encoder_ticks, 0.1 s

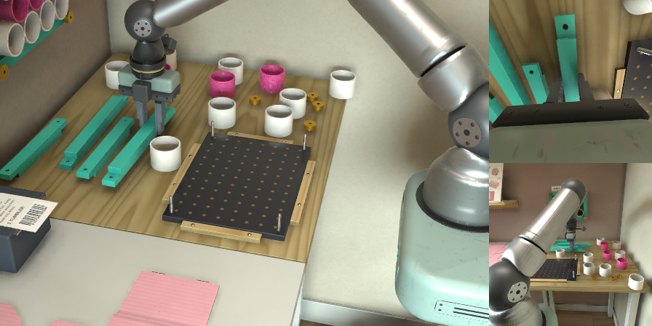R joints 34 54 39 78 -36 61 -75, 648 -113 34, 0 0 -100, -100 6 0, 24. Torso joints 476. Camera 204 1015 747, 18 -81 -55, -97 -23 3
2430,2658,2495,2941,1641,2739,1196,24,476

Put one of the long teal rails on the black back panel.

2443,2619,2509,2951,1662,2765,1188,0,476
